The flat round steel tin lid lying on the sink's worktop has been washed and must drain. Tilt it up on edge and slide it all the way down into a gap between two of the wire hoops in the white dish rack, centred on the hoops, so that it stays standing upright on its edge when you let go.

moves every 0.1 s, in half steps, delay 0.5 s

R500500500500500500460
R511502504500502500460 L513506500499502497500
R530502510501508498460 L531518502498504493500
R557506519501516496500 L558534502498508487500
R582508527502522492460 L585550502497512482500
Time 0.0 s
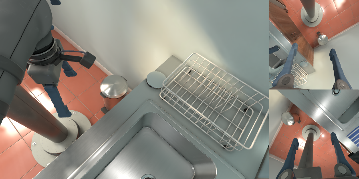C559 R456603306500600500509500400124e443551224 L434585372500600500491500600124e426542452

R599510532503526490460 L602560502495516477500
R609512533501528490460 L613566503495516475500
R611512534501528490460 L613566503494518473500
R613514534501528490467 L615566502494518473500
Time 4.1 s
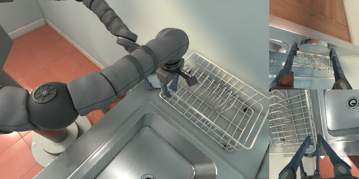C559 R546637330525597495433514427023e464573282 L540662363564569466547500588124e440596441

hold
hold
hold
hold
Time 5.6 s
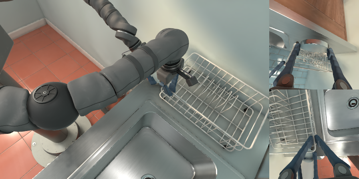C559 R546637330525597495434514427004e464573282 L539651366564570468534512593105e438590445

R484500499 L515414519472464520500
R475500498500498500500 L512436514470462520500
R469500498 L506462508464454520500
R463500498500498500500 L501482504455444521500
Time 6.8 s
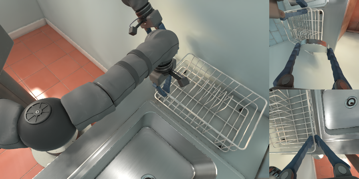C559 R539637329526596496435515425004e464572271 L542619373561574472447565555105e439580445

L516496490456448519500
L533492481463456515500
L561488467468460515500
L582488455470462514500
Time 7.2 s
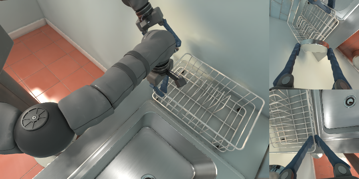C559 R537637329526597496436514425004e464572270 L542619373561574472423563498105e439585444

L597496447470462514500
L599506448471462512500
L591522452471462512500
L576534460471464512500
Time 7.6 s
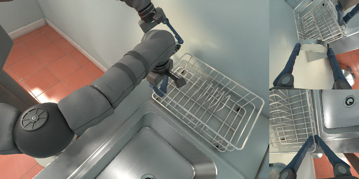C559 R537637329526597496436514425004e464572270 L547618371561574471422550462105e442588438

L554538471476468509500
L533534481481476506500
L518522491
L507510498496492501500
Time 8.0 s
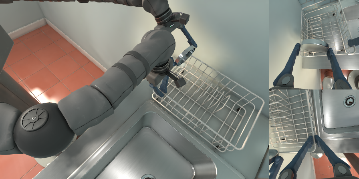C559 R537637329526597496436514425004e464572270 L563619362560575471429534439105e450586417

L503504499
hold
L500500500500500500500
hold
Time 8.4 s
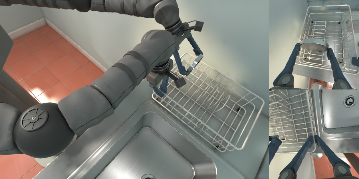C559 R537637329526597496436514425004e464572270 L571624358561574471438522425088e452585404

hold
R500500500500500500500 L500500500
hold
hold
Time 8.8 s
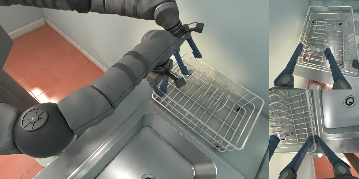C559 R537637329526597496436514425004e464572270 L571625358561574472439521424088e452586403

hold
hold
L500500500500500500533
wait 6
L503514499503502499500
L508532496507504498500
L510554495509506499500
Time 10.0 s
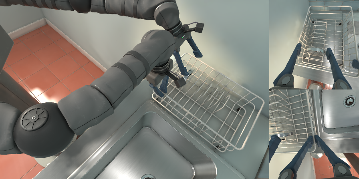C559 R537637329525597496436514425004e464572270 L571625358561574472439521424120e452586403

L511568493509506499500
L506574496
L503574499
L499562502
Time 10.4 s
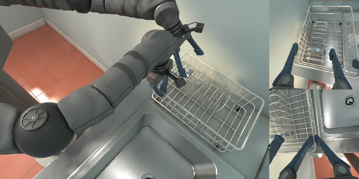C559 R537637329525597496436514425004e464572270 L571626358561574472438522424121e452586402

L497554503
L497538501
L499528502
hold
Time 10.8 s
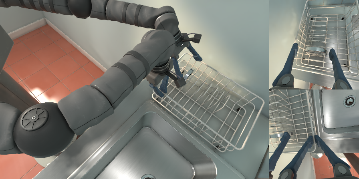C559 R537637329525597496435514425004e464572270 L573637357561575473436525427121e452589396

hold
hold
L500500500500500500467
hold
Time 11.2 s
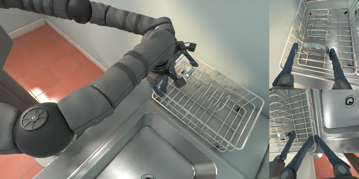C559 R537637329525597496435514425004e464572270 L572646358561575473436526427121e452593395

hold
hold
hold
hold
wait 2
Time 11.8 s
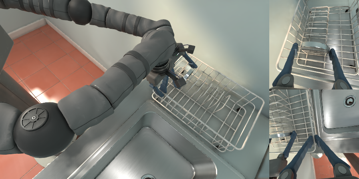C559 R537637329525597496435514425004e464572270 L572647358561575473436526427121e452593394

L503490499
L505478497
L506454496
L506436496
L503420497
L503416497
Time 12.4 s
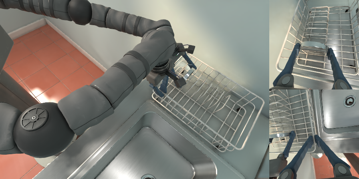C559 R537637329525597496435514425004e464572270 L572647358561575473436526427106e452593394

L503430499
L501448498
L501470498
hold
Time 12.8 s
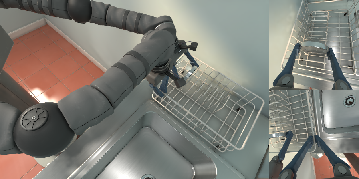C559 R537637329525597496435514425004e464572270 L573639357561575473436526427106e452587393

hold
hold
hold
L502512501
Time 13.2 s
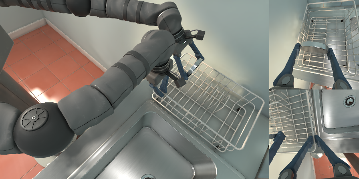C559 R537637329525597496436514425004e464572270 L574628356561575473436526427106e453582394

L501528503
L499546502
L499556502
L497562501
L497564503
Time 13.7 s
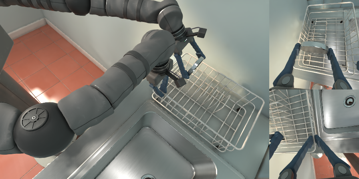C559 R537637329525597496435514425004e464572270 L574627356561575473436526427106e453582393

L497558503
L497550503
L498536499
L500528500
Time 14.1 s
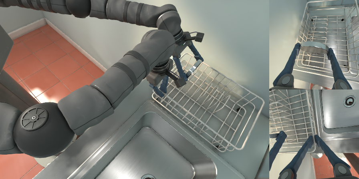C559 R537637329525597496435514425004e464572270 L574635357561575473436526427106e453586393

L500516500
L499510502
hold
hold
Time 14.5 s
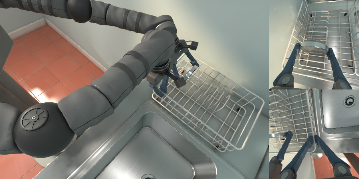C559 R537637329525597496435514425004e464572270 L573644357561575473436526427106e452590392

hold
R500500500500500500524 L500502500500500500510
L500502500500500500508
hold
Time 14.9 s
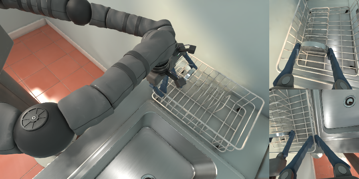C559 R537637329525597496435514425004e464572270 L573647357561575473436526427106e452591391

hold
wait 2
R498494499500500500504 L499492502
R496482501 L495482503
R489464501500500500510 L485466508500500500510
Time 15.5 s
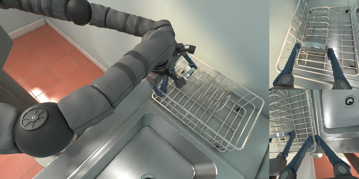C559 R537637329525597496435514425028e464572270 L573647357561575473436526427114e452591391

R483442501 L474448510e495516587
R470422495500500500526 L463426515
R457402484 L456406519
R444398471500500500540 L451396520
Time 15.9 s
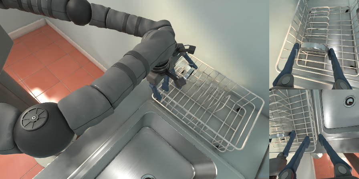C559 R537637329525597496436514425034e464571270 L573647357561575473436526427114e452591393

R435400460 L451396520
R438418459499500502539 L457408517
R447438462 L466424514
R464462474 L476450509
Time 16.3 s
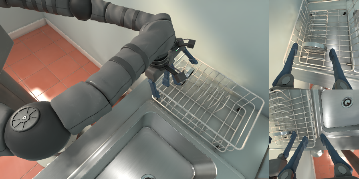C559 R533627329526597496436514425069e463564266 L569637359561575473437526427124e451593408

R482482486 L487472506
hold
hold
R500500500
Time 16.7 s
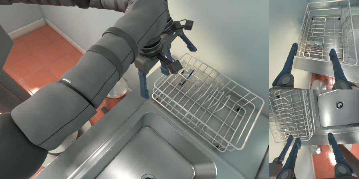C559 R523611322526596497436515425123e459554255 L561621363561574474437526427124e449587420

hold
hold
hold
hold
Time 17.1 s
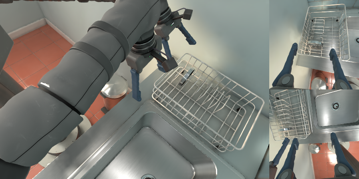C559 R520607320526597496436514425124e458553253 L559616364561575473436526427124e449585422

hold
hold
hold
hold
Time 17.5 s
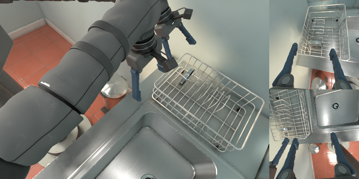C559 R520607320525597496436514425124e458552253 L559616364561575473436526427124e449585422

hold
hold
hold
hold
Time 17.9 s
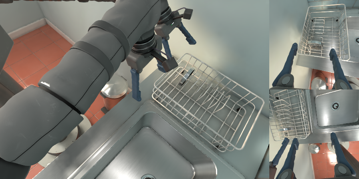C559 R520607320525597496436514425124e458552253 L559616364561575473436526427124e449585422

done
